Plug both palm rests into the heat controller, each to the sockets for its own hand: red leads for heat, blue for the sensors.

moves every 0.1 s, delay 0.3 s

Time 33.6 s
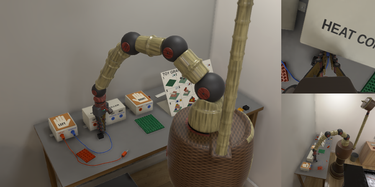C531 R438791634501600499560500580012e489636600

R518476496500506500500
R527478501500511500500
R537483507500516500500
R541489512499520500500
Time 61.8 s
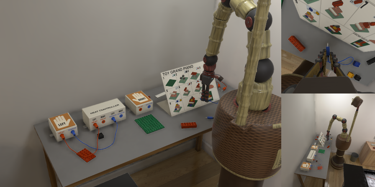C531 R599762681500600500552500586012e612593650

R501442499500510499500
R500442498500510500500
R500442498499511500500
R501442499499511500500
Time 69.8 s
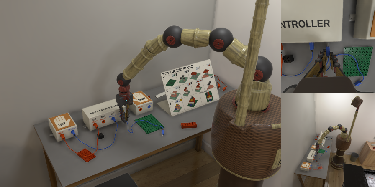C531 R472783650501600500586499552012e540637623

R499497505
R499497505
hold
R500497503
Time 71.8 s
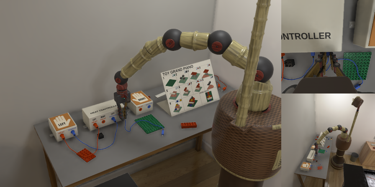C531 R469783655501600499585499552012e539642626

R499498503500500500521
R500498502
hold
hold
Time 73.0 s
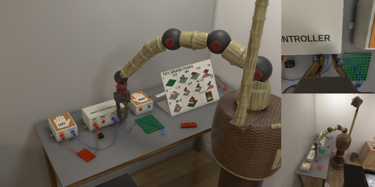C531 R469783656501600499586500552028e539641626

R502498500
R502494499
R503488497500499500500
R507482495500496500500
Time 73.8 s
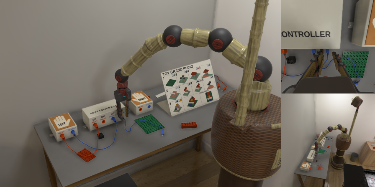C531 R470778654501600499583499555033e540637625

R524492491500468500500
R525494491500466500500
R525495491500467500500
R526495491500467500500
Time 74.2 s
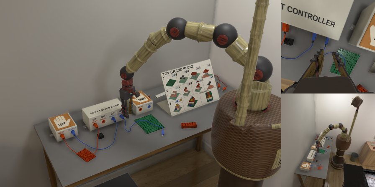C531 R478772651501600500559500581033e544626623

R527496491500467500500
R528498490500466500500
R529500490500466500500
R530503490500467499500
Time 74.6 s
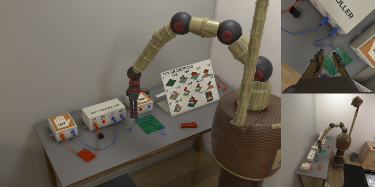C531 R489771647500600500513500599033e548619622

R531505490500467499500
R532506490500466500500
R533506490500466500500
R533506490500467500500
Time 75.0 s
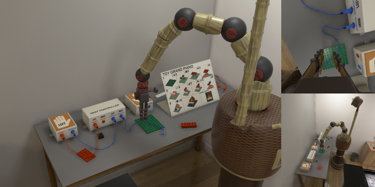C531 R501772643500600500465500594033e552614621

R533506489500467499500
R532506490500467499500
R532506490500467500500
R530505491500470500500
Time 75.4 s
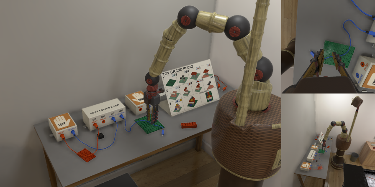C531 R514775639500600500425500566033e556611620

R526504492500474499500
R518502494500482499500
R511501496500489500500
R506500498500494500500
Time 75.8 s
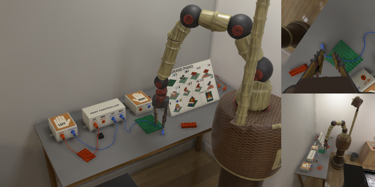C531 R527778635500600500403500526033e559610620

hold
hold
hold
hold
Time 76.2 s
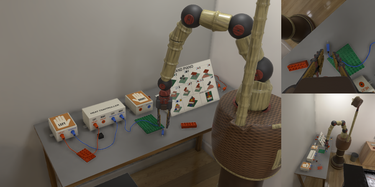C531 R531779633501600500401501511033e560610620

R502502499502500500500
R501506498505500500500
R501512497506500499500
R500515497507500499500
R502516498505500500500
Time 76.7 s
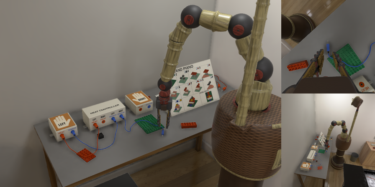C531 R531780633501600502401501511033e559611620

R502513500
R501508501
R501505501501500500467
hold
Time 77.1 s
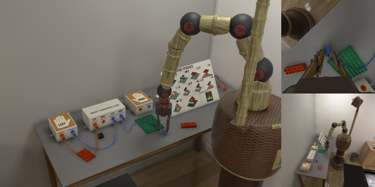C531 R531787632502600509401501511033e559617615

hold
hold
hold
hold
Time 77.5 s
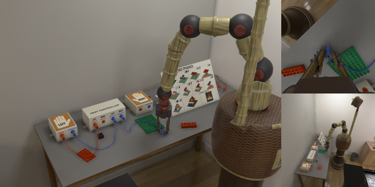C531 R531790633502599510401501511033e558621614

hold
hold
hold
hold
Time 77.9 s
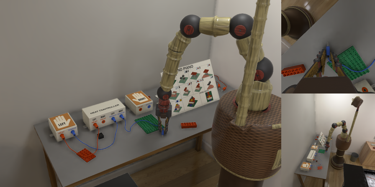C531 R530790633502599510401501511014e559620614

hold
R502495500
R502490500
R501483501500503500500
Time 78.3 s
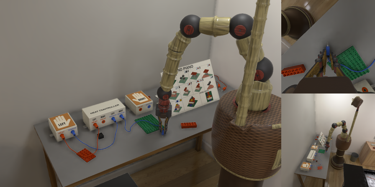C531 R530789633502599510401501511012e559620614

R502477501499508500500
R501471504499515500500
R502469506500521500500
R501468507500527500500
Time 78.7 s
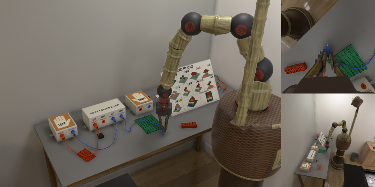C531 R530785633502599510401501514012e560617614

R501469509500531500500
R501471511499532500500
R500475513499533500500
R499481516500533499500
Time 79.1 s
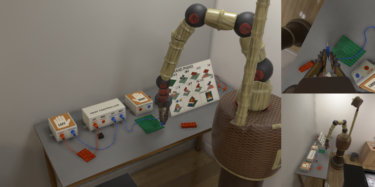C531 R530772635505600509411500546012e564607614

R499488520500532499500
R498493523500532500500
R498497525500533500500
R498498526500533500500
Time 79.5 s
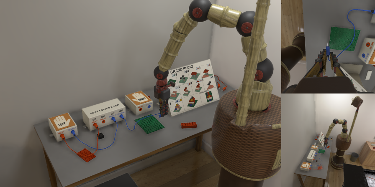C531 R530763642509599505442501582012e568601617

R497498526501532501500
R497500524501532502500
R497504522501532502500
R495508521501532503500
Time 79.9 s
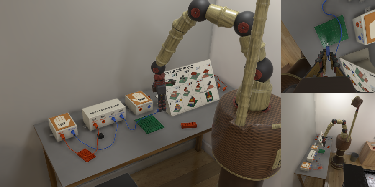C531 R528763652510599500487501599012e568603624

R493512519502532505500
R493515517503532505500
R493517515503532505500
R493517515504530505500
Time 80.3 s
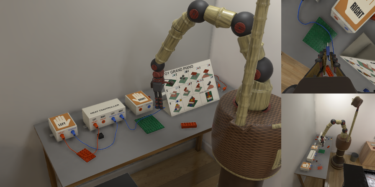C531 R525766662507600497534500594012e568607630

R493517515505528505500
R493516514504523504500
R494516513503517503500
R495513511502510501500
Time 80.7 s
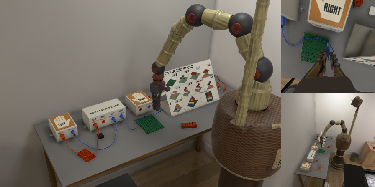C531 R522774668499600501572500570012e567614635

R496511509501505501500
R498507506
R500503503
R501500501
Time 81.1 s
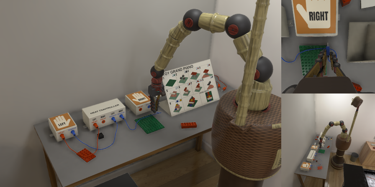C531 R519781674498600505585499552012e565621638

hold
hold
hold
hold
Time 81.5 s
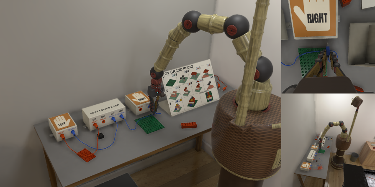C531 R518783675497600505586500551012e564623639

R500498502499500499500
R498497504498500499500
R496497507497500499500
R496497508497501499500
R497498507
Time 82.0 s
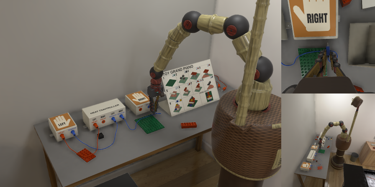C531 R518783675498600504586500552012e564623639

R497497507500500500500
R498497505
R499497504
hold
